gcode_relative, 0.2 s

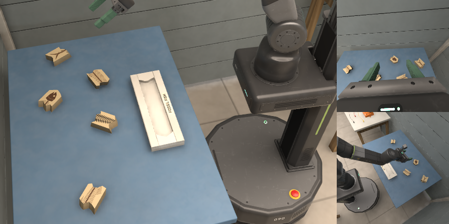R 643 -79 331, 79 12 -60, 15 -99 0, 76. Base. Camera 604 971 1112, -11 -63 -77, -99 17 1

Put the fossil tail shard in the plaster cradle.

G91 G1 X21.5 Y-29.6 Z-26.2 A0.4 B-0.5 C4.3 S76.0
